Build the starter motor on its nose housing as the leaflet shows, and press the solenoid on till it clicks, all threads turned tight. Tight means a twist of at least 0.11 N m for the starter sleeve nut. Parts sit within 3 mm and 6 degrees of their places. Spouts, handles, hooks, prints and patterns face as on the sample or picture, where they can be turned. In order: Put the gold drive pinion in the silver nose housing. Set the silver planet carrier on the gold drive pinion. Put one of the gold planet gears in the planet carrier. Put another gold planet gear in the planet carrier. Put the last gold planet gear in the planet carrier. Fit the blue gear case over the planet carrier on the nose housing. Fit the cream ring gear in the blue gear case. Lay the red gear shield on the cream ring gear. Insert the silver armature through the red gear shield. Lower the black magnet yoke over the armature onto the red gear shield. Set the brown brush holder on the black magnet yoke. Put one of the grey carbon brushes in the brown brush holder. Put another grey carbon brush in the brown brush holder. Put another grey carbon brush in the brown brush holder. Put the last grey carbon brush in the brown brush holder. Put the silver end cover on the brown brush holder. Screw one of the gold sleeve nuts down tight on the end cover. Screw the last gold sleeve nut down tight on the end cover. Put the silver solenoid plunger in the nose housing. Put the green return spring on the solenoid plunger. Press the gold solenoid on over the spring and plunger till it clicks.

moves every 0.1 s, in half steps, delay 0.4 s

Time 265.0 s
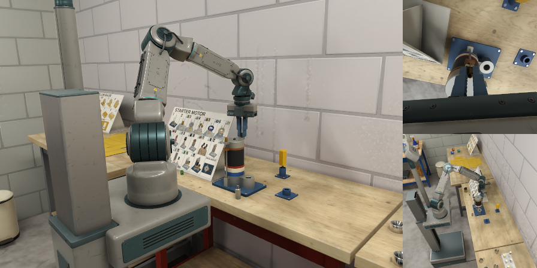C512 R539571567499600501587501451009e464481535

R500500497500456500500
R500502500500416500500
R500500500500394500500
R502498499500390500500
R500498500500390500500
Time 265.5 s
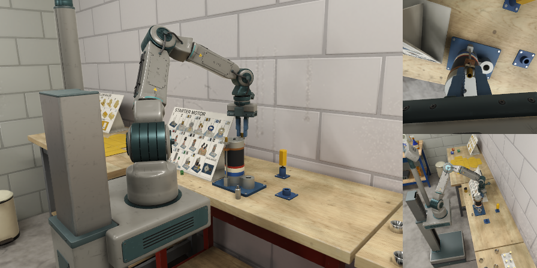C512 R539571567499600501593501463017e464480535

R500500500500390500500
R500500500500390500500
R500500500500390500500e521488478
R500500500500392500500
R500500500500392500500
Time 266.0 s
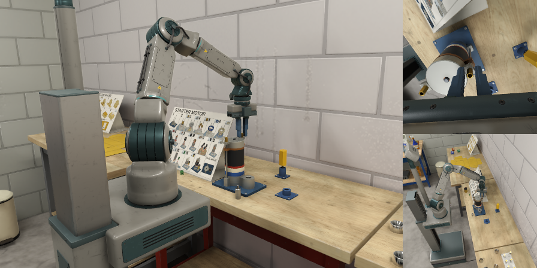C512 R539571567500600500575500566017e472474527

R500498500501390502500
R500500500501390502500
R500500500500390500500
R500500500500390500500
R500500500500390500500e516496485
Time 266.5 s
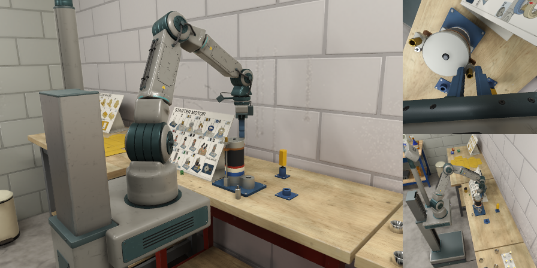C512 R539571567500600500485500599017e478471520

R502500499500392500500
R500500500500390500500
R500498500500390500500
R500500500500390500500
R500500500500392500500
